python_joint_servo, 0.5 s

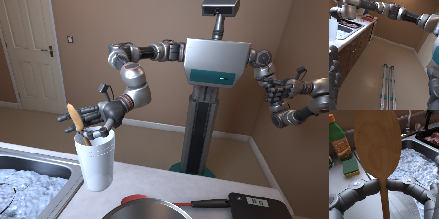R joints 88 40 -92 75 -164 66 -4, 841 -410 198, 82 -48 -30, -50 -86 0, 5, tips 0 -13 128, 23 79 145, 0 9 130, -23 79 145. L joints 12 29 10 117 -64 87 -125, 400 198 285, 3 -100 -7, -97 -5 23, 126, tips 0 76 145, 23 -74 147, 0 -74 147, -23 -74 147. Torso joints 760. Camera 1233 -136 471, -91 -11 -39, -15 99 8
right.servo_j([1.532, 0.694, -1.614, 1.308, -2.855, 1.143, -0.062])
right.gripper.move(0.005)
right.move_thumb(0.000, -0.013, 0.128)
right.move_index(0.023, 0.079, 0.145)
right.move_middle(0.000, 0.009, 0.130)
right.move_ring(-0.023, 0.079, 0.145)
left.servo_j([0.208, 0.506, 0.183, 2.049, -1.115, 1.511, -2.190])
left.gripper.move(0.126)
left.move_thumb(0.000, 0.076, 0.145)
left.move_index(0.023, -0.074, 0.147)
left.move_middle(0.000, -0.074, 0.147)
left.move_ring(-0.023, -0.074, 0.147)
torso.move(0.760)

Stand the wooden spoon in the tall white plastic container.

right.gripper.move(0.012)
right.move_thumb(0.000, -0.018, 0.127)
right.move_middle(0.000, 0.013, 0.129)
